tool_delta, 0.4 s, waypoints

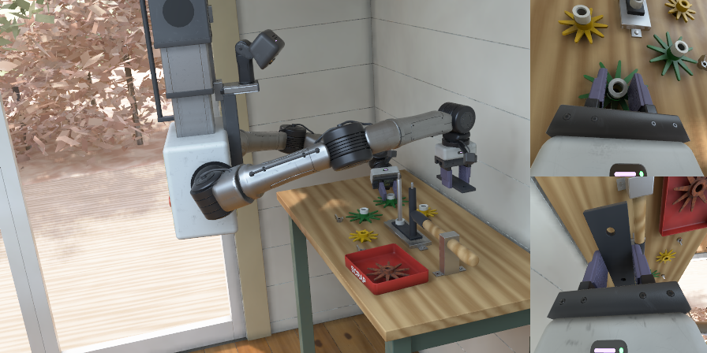R 448 635 1631, 0 100 0, -97 0 -25, 39. L 348 829 2059, 7 47 -88, -100 0 -8, 35. Base. Camera 868, -3 33 94, 100 10 0

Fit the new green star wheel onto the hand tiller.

R500500500500500500490 L502500499500500500465 B500500500
